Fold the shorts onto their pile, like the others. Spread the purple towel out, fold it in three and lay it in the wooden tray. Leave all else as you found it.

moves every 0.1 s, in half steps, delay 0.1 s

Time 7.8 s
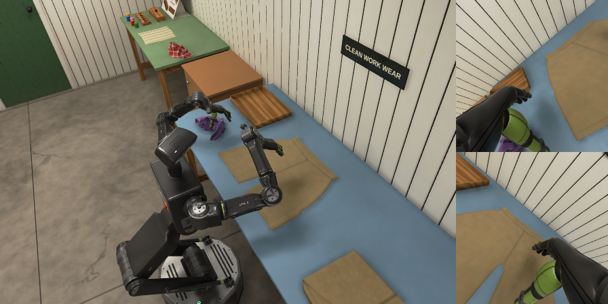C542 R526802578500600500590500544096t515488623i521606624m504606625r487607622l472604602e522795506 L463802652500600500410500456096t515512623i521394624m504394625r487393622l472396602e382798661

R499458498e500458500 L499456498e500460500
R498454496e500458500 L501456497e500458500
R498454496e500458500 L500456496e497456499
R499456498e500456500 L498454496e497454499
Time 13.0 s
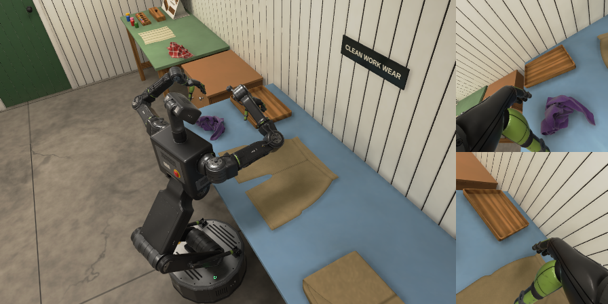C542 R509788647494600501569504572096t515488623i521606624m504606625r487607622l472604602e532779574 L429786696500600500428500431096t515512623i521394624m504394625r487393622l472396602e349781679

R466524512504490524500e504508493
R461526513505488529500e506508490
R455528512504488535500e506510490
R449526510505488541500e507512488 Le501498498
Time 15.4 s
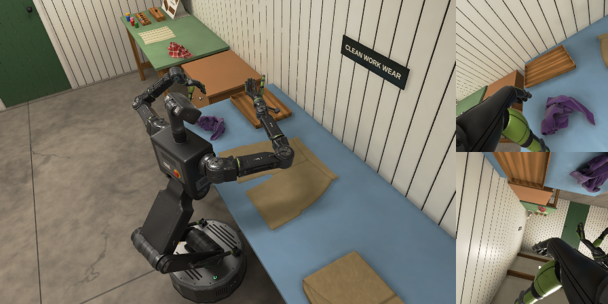C542 R527749672534436570446548570096t515488623i521606624m504606625r487607622l472604602e541783551 L429786696500600500428500431096t515512623i521394624m504394625r487393622l472396602e349781679

R602552481479532605500e503490492
R594574479478532602500e500502500
R584590475478534602500e500506500
R570602471478536599500
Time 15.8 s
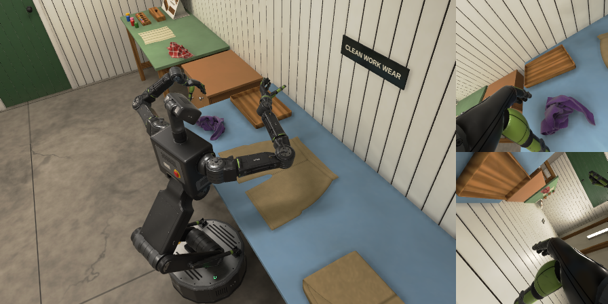C542 R550764668579493561440513579096t515488623i521606624m504606625r487607622l472604602e542782549 L429786696500600500428500431096t515512623i521394624m504394625r487393622l472396602e349781680

R558606468478536595500
R543606466480534589500
R528602463480534584500
R516594463481532578500
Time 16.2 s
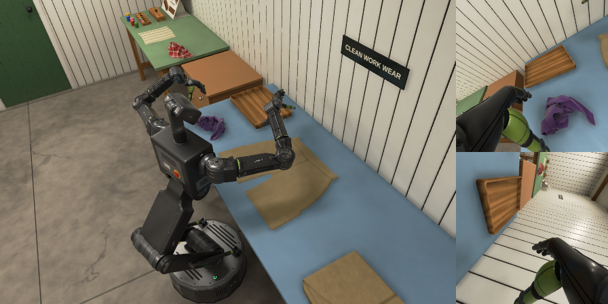C542 R561790660574557536462491592096t515488623i521606624m504606625r487607622l472604602e541785550 L429786696500600500428500431096t515512623i521394624m504394625r487393622l472396602e349781680

R506584464482530574500
R498572466484528566500
R491560469485524557500e498510503
R488550471487522551500e499506502
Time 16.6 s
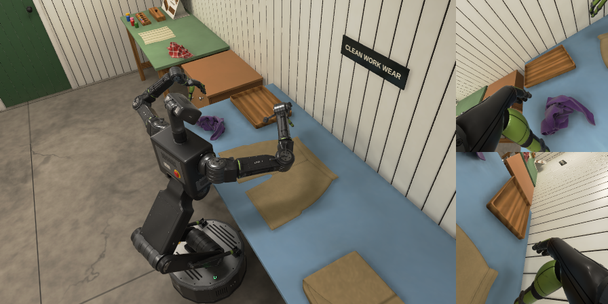C542 R561809652539591514489490599096t515488623i521606624m504606625r487607622l472604602e541789551 L429786696500600500428500431096t515512623i521394624m504394625r487393622l472396602e349781679

R487540475488518545500
R488532478490514539500
R487522483492512531500
R490514486493510522500
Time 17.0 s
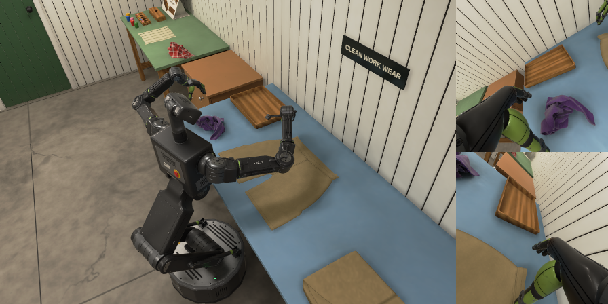C542 R557818647509600503504497600096t515488623i521606624m504606625r487607622l472604602e540791551 L429786696500600500428500431096t515512623i521394624m504394625r487393622l472396602e349781679

R494508491496506514500
R497502493
R498500496499500502500
R499498497
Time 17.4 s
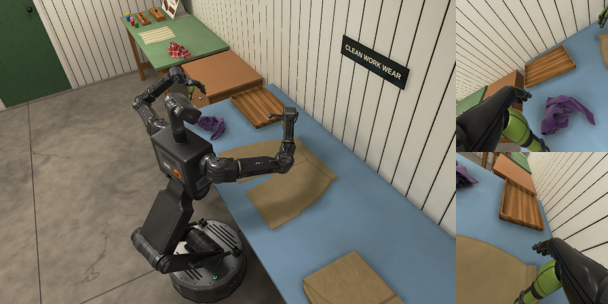C542 R555820646500600500508500600096t515488623i521606624m504606625r487607622l472604602e540792551 L429786696500600500428500431096t515512623i521394624m504394625r487393622l472396602e349781679

hold
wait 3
R500496496
hold
R500496496
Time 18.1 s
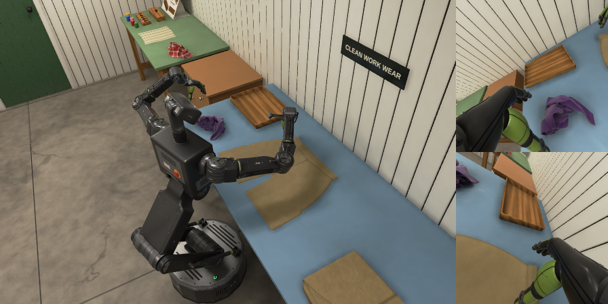C542 R555820646500600500507500600096t515488623i521606624m504606625r487607622l472604602e540792551 L429786696500600500428500431096t515512623i521394624m504394625r487393622l472396602e349781679

hold
hold
R501500498t500503501i500497501m500496500r500497500l500498501 L506502487500508500500t500497501i500503501m500504500r500504500l500502501
R502500501t500512501i500488501m500488500r500488500l500491505 L513508475500516500500t500489501i500512501m500512500r500512500l500509505
R503502502502498501500m500488500r500488500 L516514470500520500500t500488501m500512500r500512500l500508504
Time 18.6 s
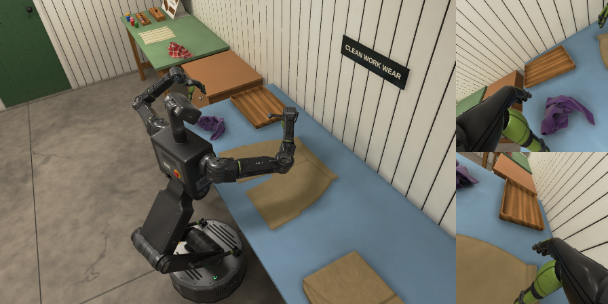C542 R555820646500600500508500600096t515490624i521603625m504604625r488604622l472603603e540792551 L430786695500600499425500434096t515510624i521397625m504396625r488396622l472397603e349781679

R505502503t500512500i500489500m500488500r500489500l501493503 L518514468500522500500t500488500i500511500m500512500r500512500l501507503
R506502502500498500500t500511500i500489500m500488500r500488500l501489503 L520516468500524500500t500489500i500511500m500512500r500512500l501511503
R505502503t500512500i500488500m500488500r500488500l500488502 L521516466500526500500t500488500i500512500m500512500r500512500l500509502
R505504503500498500500t500505500i500499500m500499500r500494500l499496500 L521518463500528500500t500495500i500501500m500501500r500505500l499503500
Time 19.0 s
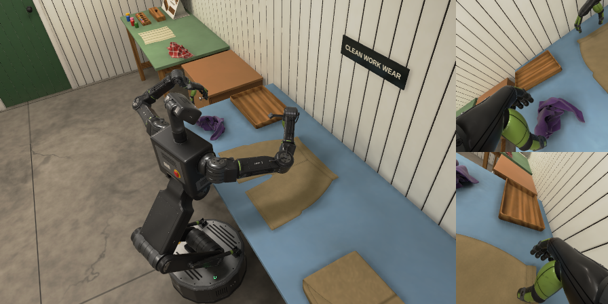C542 R556821647500600500506500600065t515506624i521586626m504587625r488587622l473587610e540792553 L434790689500600499415500448065t515494625i521414626m504414625r488413622l474414610e349782680

R506504502t501515499i500495500m500497500r500496500l499498499 L521520463501528498500t500485499i500505500m500503500r500504500l499501499
R506504502500498500500t500502500i500498500m500499500 L522522462501530498500t500498500i500502500m500501500l499499498
R505506503t500511499i500491499m500494499l500499500 L522522462500530500500t501489499i500509499m500506499l499499498
R507506504500498500500t499496500i500499500m500497500 L522522462500530500500t500504500i500501500m500503500l499499499
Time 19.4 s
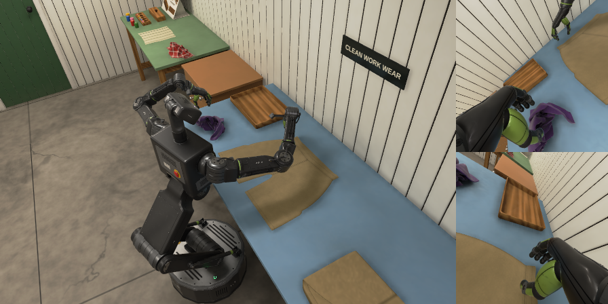C542 R558822648500600500505500600050t516516624i521581626m504583625r488581622l472583609e539792554 L439795681500600500405500467050t515484624i521419626m504417625r488419622l473418611e350784680

R507506504 L523526463500532500500m500501500l500499499
R507506504502498501500 L525526461500532500500
R508508503501496498500 L523526460500532500500
R508508503 L524528458500534500500
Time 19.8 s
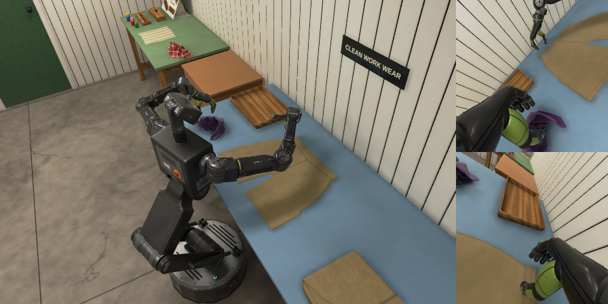C542 R559824649499600500503500600051t515514624i521580626m504580625r488581622l472583609e539793556 L444801673500600500400500490051t515486624i521420626m504420625r488419622l473417609e354787682

R507506504500498500500 L523530460500534500500e524516508
R507508504502498501500 L523530460500534500500e521516508
R508508505 L522530462500534500500
R510510504500498500500 L523530463500536500500
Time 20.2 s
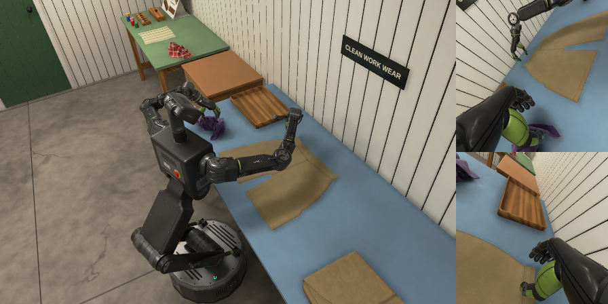C542 R561826651500600500501500600051t515514624i521580626m504580625r488581622l472583609e538793558 L449808665500600500401500516052t515487624i521420626m504419625r488419622l473417609e359791683

R507508504500496500500 L522530464500536500500
R507508504500496500500 L521532463500534500500
R508508503 L518532464500534500500
R508510503500496500500 L520532465500534500500
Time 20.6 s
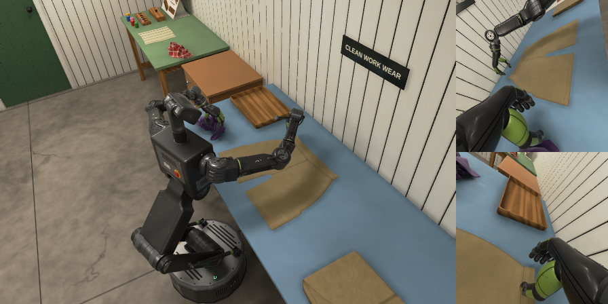C542 R563829652500600500499500600051t515514624i521580626m504580625r488581622l472583609e537794561 L454815658499600500409499542052t515487624i521420626m504419625r488419622l473417609e367797685

R507510504 L519532467500532500500
R507512504500496500500 L518534468500532500500
R508510503 L518532468500532500500
R505510503501496498500 L516532470498532499500
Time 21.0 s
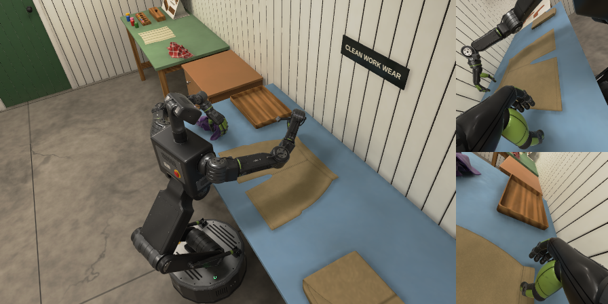C542 R565831653499600500496500600051t515513624i521580626m504580625r488581622l472583609e536794564 L458822651499600500422499563052t515487624i521420626m504419625r488419622l473417609e375803685

R505510503 L515532472500530500500
R508512503500498500500 L514532474500528500500
R508512503500496500500 L514530474500528500500
R505510503 L513528475501528498500
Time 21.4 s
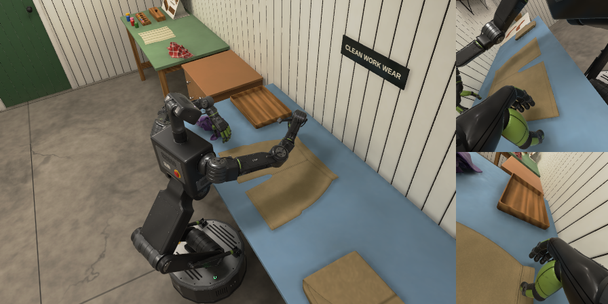C542 R567834654500600500494500600051t515513624i521580626m504580625r488581622l472583609e534794566 L461830645500600500438500579052t515487624i521420626m504419625r488419622l473417609e382808684

R505510503500498500500 L512528477501528498500
R506510502500498500500 L510528480500524500500
R504508500500496500500 L510526480500522500500
R504508500 L511524483500520500500
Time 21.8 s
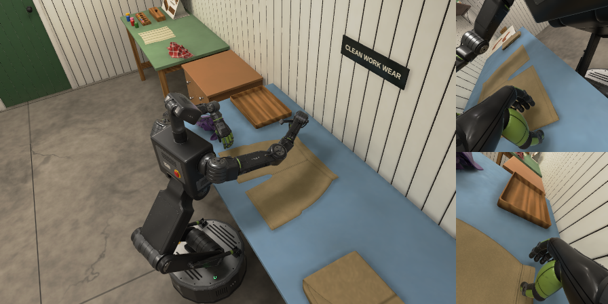C542 R568837655500600500492500600051t515513624i521580626m504580625r488581622l472583609e533794569 L464836641500600500455500589052t515487624i521420626m504419625r488419622l473417609e388812683

R503506502 L508520484500520500500
R500502500501498498500 L504512490
hold
R498498496500500500500 L498498499500500500500
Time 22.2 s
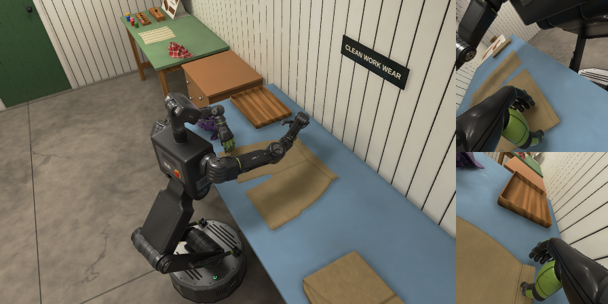C542 R569839656500600500490500600051t515513624i521580626m504580625r488581622l472583609e532794571 L466840638500600500465500594052t515487624i521420626m504419625r488419622l473417609e392814682

hold
R498498499
hold
hold
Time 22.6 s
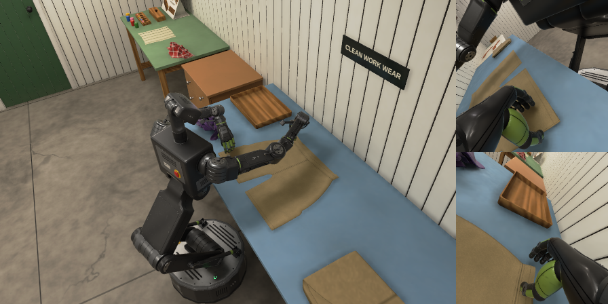C542 R569839656500600500490500600051t515513624i521580626m504580625r488581622l472583609e532794571 L466840638500600500465500594052t515487624i521420626m504419625r488419622l473417609e392814682

hold
hold
L499498497
L498496496
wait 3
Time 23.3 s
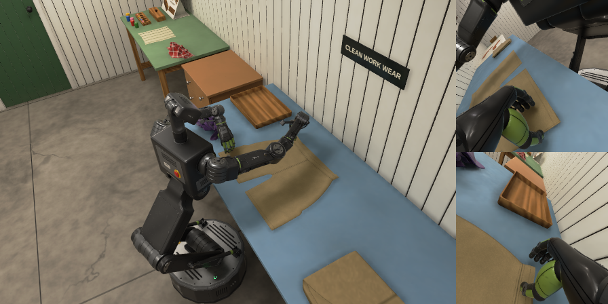C542 R569839656500600500490500600051t515513624i521580626m504580625r488581622l472583609e532794571 L465839638500600500465500594052t515487624i521420626m504419625r488419622l473417609e392814682

R498504499 L498504499
R498512499502500501500 L498512499
R498520499503500499500 L498518499498500499500
R498522499503500499500 L499518497
R498522499 L499518497498500499500
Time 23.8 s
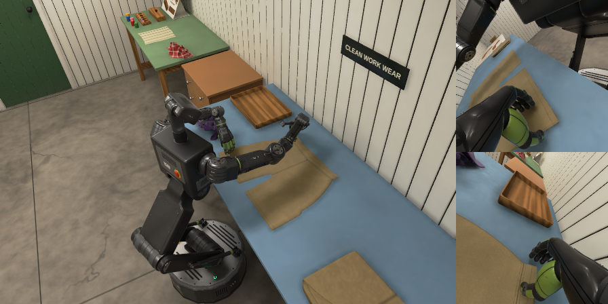C542 R569842656500600501490499600051t515513624i521580626m504580625r488581622l472583609e531796571 L465842638500600499465501594052t515487624i521420626m504419625r488419622l473417609e390815681

R497520501502500501500 L499518497
R496518500 L498518499498500499500
R496516500503500499500 L498514499
R498508499
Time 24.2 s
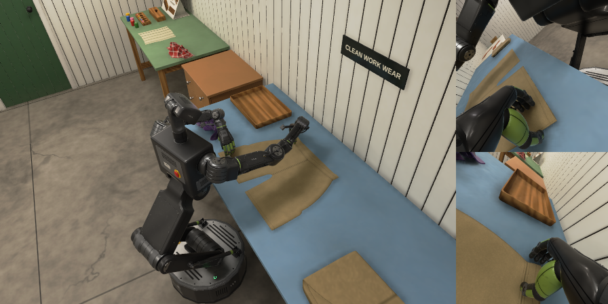C542 R569847657499600502490498600051t515513624i521580626m504580625r488581622l472583609e530798571 L465847638501600498465502594052t515487624i521420626m504419625r488419622l473417609e389817680

hold
hold
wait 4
R497496498
hold
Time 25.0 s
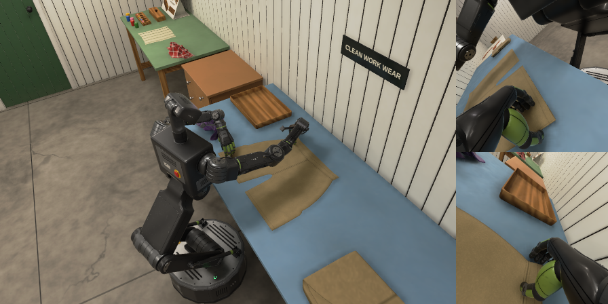C542 R569848657499600503490497599051t515513624i521580626m504580625r488581622l472583609e530799571 L465847638501600498465502594052t515487624i521420626m504419625r488419622l473417609e389817680

hold
hold
R498502496 L500504500
R498506496 L500506500
R498504499 L499504497
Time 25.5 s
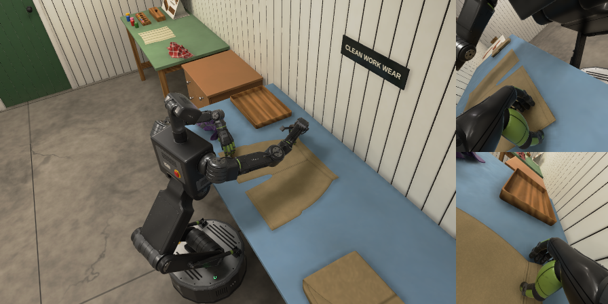C542 R569848657500600503490497599051t515514624i521580626m504580625r488581622l472583609e530799571 L466848638501600498465502594052t515487624i521420626m504419625r488419622l473417609e389817680

hold
Rt501500500
hold
hold
R498504496 L498502499
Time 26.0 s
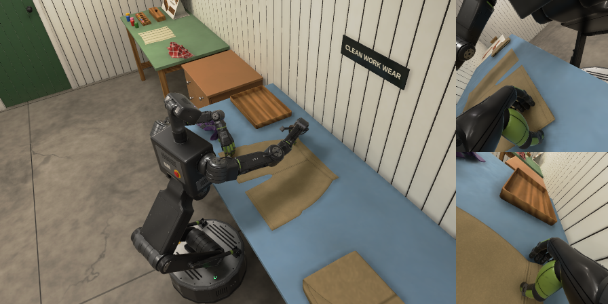C542 R569848657500600503490497599052t515513624i521580626m504580625r488581622l472583609e530799572 L466848638501600498465503594052t515487624i521420626m504420625r488419622l473417609e389818680

Rt501500501 L498504499
R499506497
hold
Rt501500500 Li500499499
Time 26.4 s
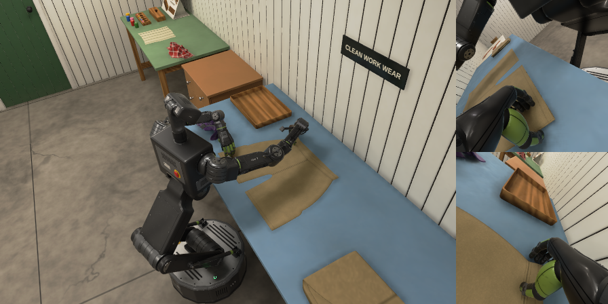C542 R569848657500600503490497599052t515513625i521580626m504580625r488581622l472583609e530799572 L466848638501600497465503594052t515487624i521420626m504420625r488419622l473417609e389818680

hold
Rt501505500i500495500m500495500r500495500l500495500 Lt500495500i500505500m500505501r500505500l500506500
Rt500505500
Ri500495500m500495500r500495500l500496500 Lt500495500m500505500r500505500l500505500
Rt500505500i500494500m500495500r500495500l500495500 Lt500496500i500505500m500506500r500505500l500505500
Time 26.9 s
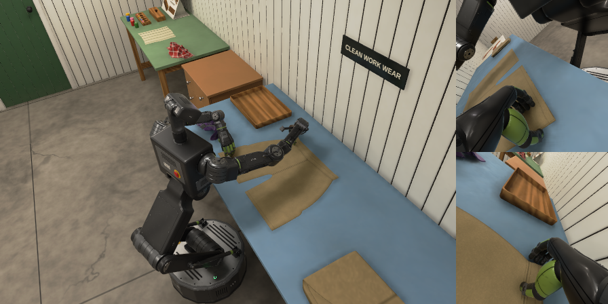C542 R569848657500600503490497600047t515514625i521576626m504576625r488577622l472579609e530799572 L466848638501600497465503594045t515483624i521423625m504423626r488423622l473423609e389818680

Ri500494500m500495500r500495500 Lt500496500i500505500r500505500l500505500
Rt500505500i500494500m500495500r500495500l500495500 Li500505500m500505500r500505500l500505500
R498506499t500506500i500494500m500495500r500495500l500495500 Lt500496500i500505500m500505500r500505500l500505500
Ri500494500m500495500r500495500l500495500 Lt500496500i500505500m500505500r500505500l500505500
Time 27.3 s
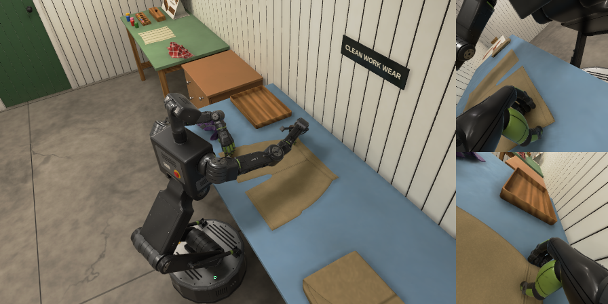C542 R569848657500600502490498600039t515515625i521569626m504570625r488571622l472573609e530799572 L466848638502600497465503594036t515479624i521428625m504427625r488430622l473429609e389818680

Rt500507500i500493500m500495500r500495500l501495500 Lt500496500i500505500m500505500r500505500l500505500
Rt500508500i500493500m500495500r500494500l501495500 Lt500496500i500506500m500506500r500505500l500505500
Ri500493500m500495500r500494500l500495500 Lt500496500i500506500m500506500r500505500l500505500
Rt500503499i500493499m500495499r500494500l500495500 Lt500495500i500506500m500506500r500505500l500505500
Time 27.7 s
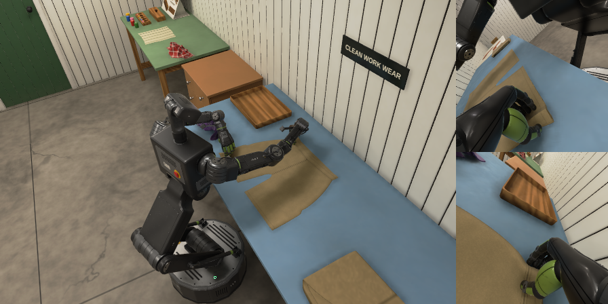C542 R569848657500600502490497600029t515517625i521560626m504563626r488564622l473566609e530799572 L466848638502600497465503594027t515474624i521433626m504432626r488436622l473435609e389818680

Ri500493499m500495500r500494500l500495500 Lt500495500i500507500m500506500r500505500l500505500
Ri500494499m500495500r500494500l500495500 Lt500495500i501507500m500506500r500505500l500505500
Ri500495500m500495500r500494500l500495500 Lt500495500i501507499m500506499r500505500l500505500
Ri500495500m500495500r500494499l500494500 Lt500495500i500508499m500507499r500505500l500505500
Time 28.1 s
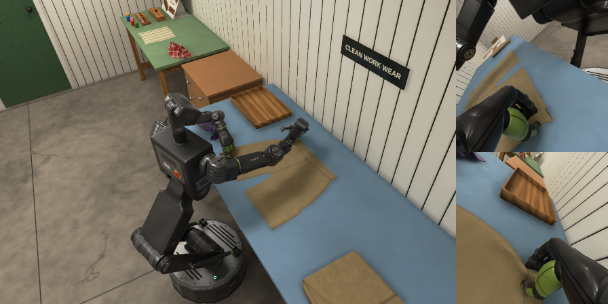C542 R569848657500600503490497600022t515517624i521553625m504557625r488557622l472560609e530799572 L466848638502600497465503594015t515469625i521440626m504438626r488443622l472442609e389818680

Ri500495499m500495500r500494499l500494500 Lt500495500i500507500m500506500r500505500l500505500
Rm500495500r500494500l500494500 Lt500494500i500502500m500505500r500506500l500505500
Ri500498499m500495500r500495500l500494500 Lt500494500i500501499m501506500r500506500l500505500
Rt500506500 Lt500493499m501506499
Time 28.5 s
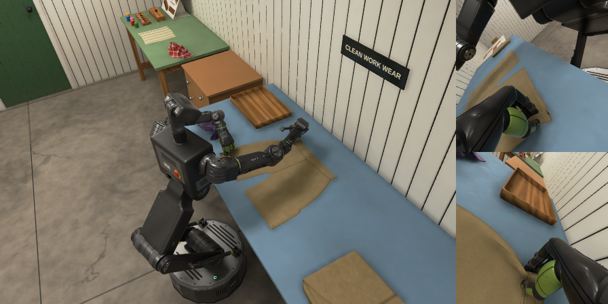C542 R569848657500600503490497600016t515517624i521546624m504551626r487549622l472552610e530799572 L466848638502600497465503594005t515464625i521443627m504445626r487449622l472448609e389818680

Rt501518497i499496498m500498498 Lt500492499m500506499r500503499
Rt502530493i499491496m500495497 Lt500492499m500501499
Rt503535489i499489494m501493496 Lt501485495i499508497m500505497r500500499l500499500
Rt503532489m501493497 Lt503474489i499515495m501508496
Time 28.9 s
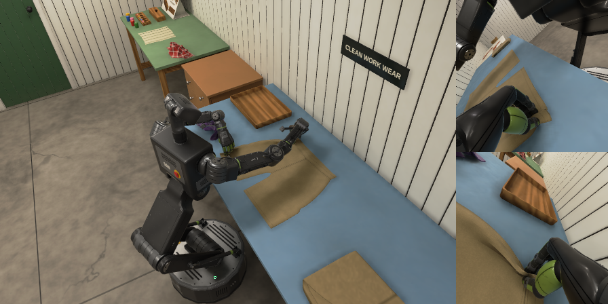C542 R569848657500600503490497600003t515526624i519542622m504547624r487547622l472549610e530799572 L466848638502600498465503594002t515461626i521443626m504446626r487452622l472451609e389818680

Lt504467483i499519492m501512495r500501500
Ri499487493m500492496 Lr500501500
Rt503530488m500491496 Ll500501500
hold
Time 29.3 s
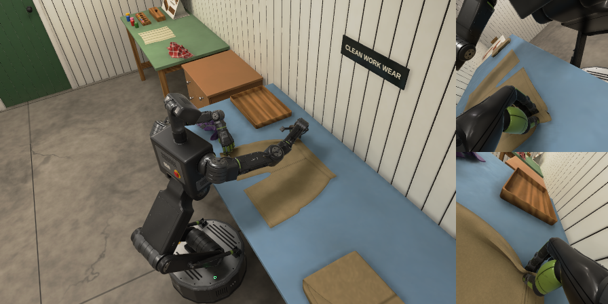C542 R569848657499600503490497600002t516529624i521544623m506547625r487547622l472549610e530799572 L466848638502600498465503594000t516460625i523445625m503446626r487452622l472450609e389818680

hold
Rt502531488
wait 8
R498502499
hold
hold
hold
hold
hold
R498494496 L498494499
R498484496 L499480497
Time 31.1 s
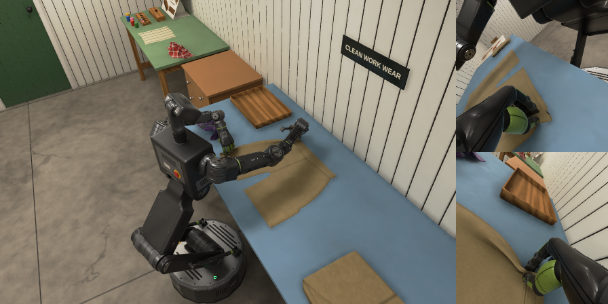C542 R569848657500600503490497599001t516529624i521544624m508547625r487547622l472549610e530799571 L466848638501600498465503594000t516460625i523446625m503446626r487452622l472451609e389817680

R500476496503500499500 L502468494502500501500t503467484
R499472494 L501462491r500501500
R500470493503500499500 L502460489502500501500
R500470493503500502500 L505458489502500501500
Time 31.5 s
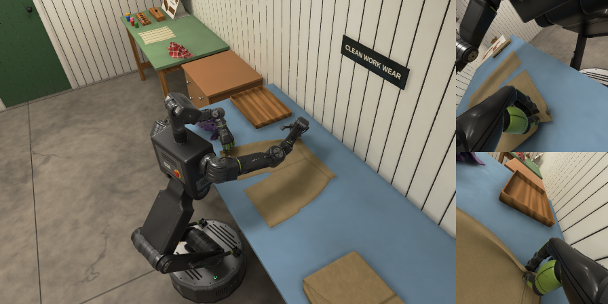C542 R569844656500600504490496599001t516529624i521545624m508547625r487547622l472549610e532798569 L466842637501600498465502594000t516459625i524445625m503447626r487452622l472451609e392815681

R500470493503500502500e509486489 L506458487502500501500
R501474491504502500500 L507458485
R501472491506502499500 L508458484
R501474491504502500500 L510458480500502500500
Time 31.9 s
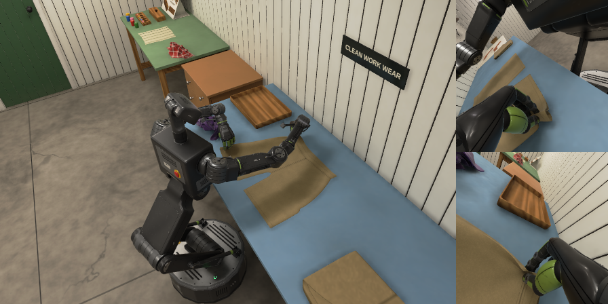C542 R569838655499600507491493599001t516529624i521545624m508547625r487547622l472549610e534797565 L468833634500600500465500594000t517459625i524445626m503447626r487453622l472451609e398812682

R501474491506504502500 L513458480
R502474489506504502500 L513460480
R503476488504504500500 L514462478500502500500
R503478488504502500500 L516464475
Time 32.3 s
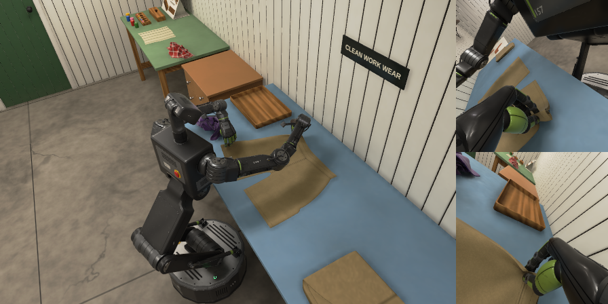C542 R570833653499599511494489599001t516529624i521545624m508547625r487547622l472549610e536797560 L470825630500600500466500594000t517459625i524445626m503448626r487453622l472451609e405808682

R503480488507502500500 L514466474
R500482488507502500500 L514466474
R500482488504504500500 L516470475501502498500
R502484489504502500500 L516474475
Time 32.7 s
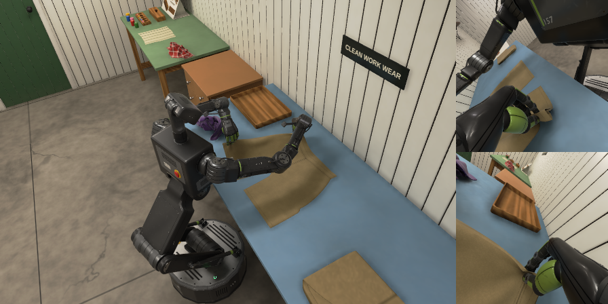C542 R571830651499599515496485599001t516529624i521545624m508547625r487547622l472549610e538797556 L474818625500600500467500594000t517459625i524445626m503448626r487453622l472451609e413805681

R502486489504502500500 L514476478
R501490491 L511480479
R499492494 L506486487
L500494496
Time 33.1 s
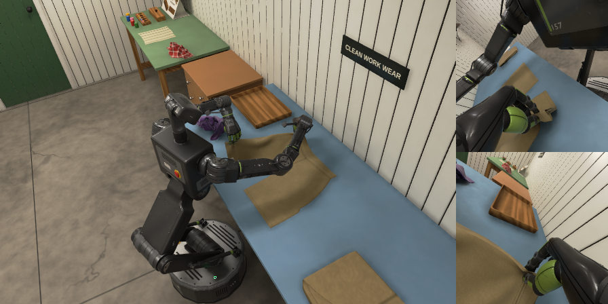C542 R571827649499598517497483598001t516529624i521545624m508547625r487547622l472549610e538797553 L477813620500600500468500595000t517459625i524445626m503448626r487453622l472451609e419803680

R498496499
hold
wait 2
R497498501
R496498502 L496500500
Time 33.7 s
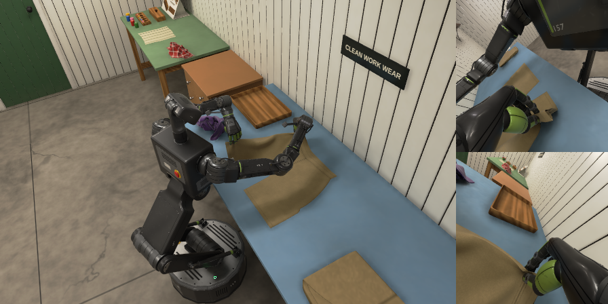C542 R572827649499598517497483598001t516529624i521545624m508547625r487547622l472549610e538797554 L477813620500600500468500595000t517459625i524445626m503448626r487453622l472451609e419803680

hold
L497498501
L497498501500502500500
hold
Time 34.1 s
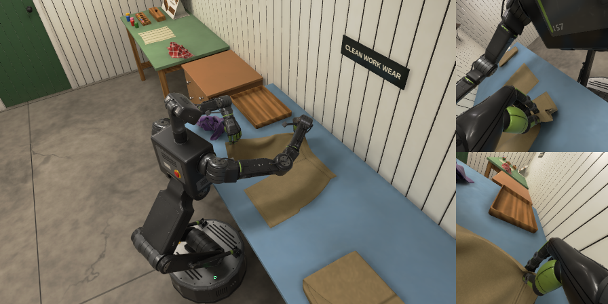C542 R571827649499598517497483598001t516529624i521545624m508547625r487547622l472549610e538797554 L477813620500600500468500595000t517459625i524445626m503448626r487453622l472451609e419803680

hold
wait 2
B499497501
B496490503
B492480505
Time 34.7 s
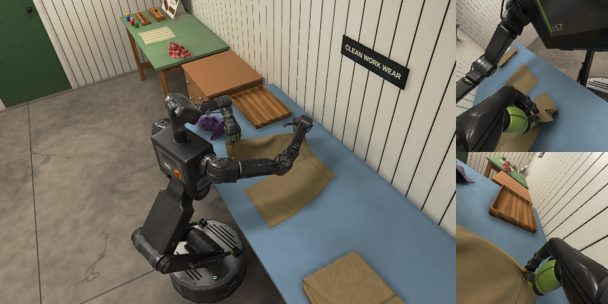C542 R571827649499599517497483598001t516529624i521545624m508547625r487547622l472549610e539797553 L477813620500600500468500595000t517459625i524445626m503448626r487453622l472451609e419803678

B488470507
L502496489 B485460509
B482452511
B480446513
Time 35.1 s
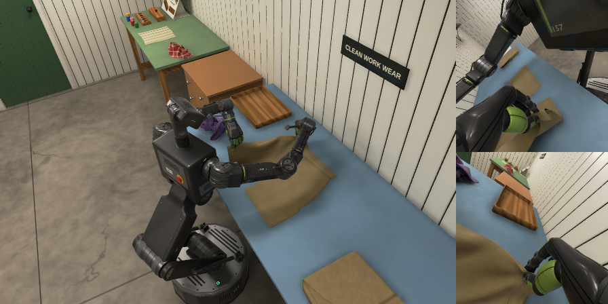C542 R575827639499599517495483598001t516529624i521545624m508547625r487547622l472549610e546797540 L482813607500600500466500594000t517459625i524445626m503448626r487453622l472451609e423803662

B478441515
B477439515
B477437515
B477438515
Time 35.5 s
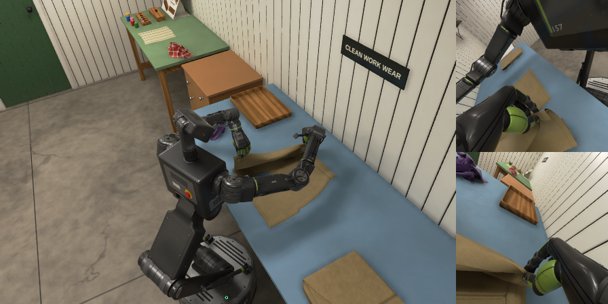C542 R583827620498598517490483598001t516529624i521545624m508547625r487547622l472549610e559797520 L491813585500600500462500592000t517459625i524445626m503448626r487453622l472451609e430803637

B477439515
B479444514
B481448513
B483455511
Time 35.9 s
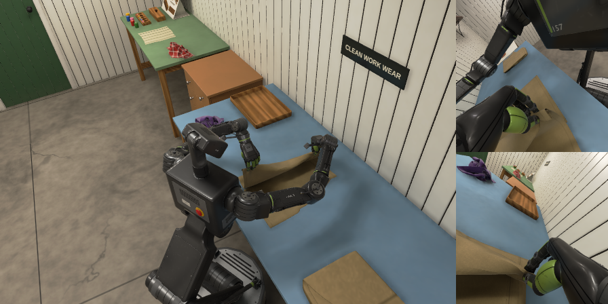C542 R592827602497598517486482597001t516529624i521545624m508547625r487547622l472549610e571797502 L502813563500600500458500591000t517459625i524445626m503448626r487453622l472451609e437803613

B486463509
B489473507
B493483505
B497492502
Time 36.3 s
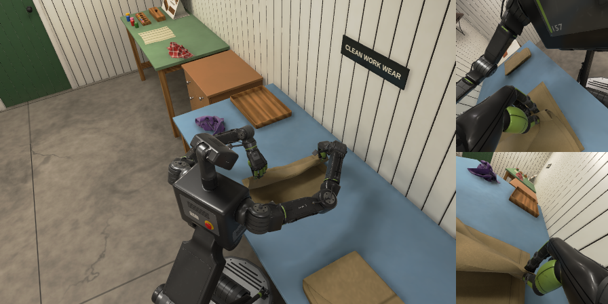C542 R597827592496598517484482597001t517529624i521545624m508547625r487547622l472549610e578797493 L508813550500600500456500590000t517459625i524445626m503448626r487453622l472451609e441803601

hold
hold
hold
hold
